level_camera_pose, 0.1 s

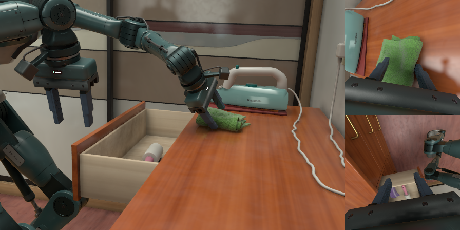R -190 181 678, 6 97 25, -97 0 23, 55. L 136 235 977, 53 75 40, -33 62 -71, 64. Base. Camera 993, 1 24 97, 100 -4 0
R452545420506597525403500523055 L534559494553575540467562429064 B500500500

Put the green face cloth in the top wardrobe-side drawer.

L535559497553575540466562429025
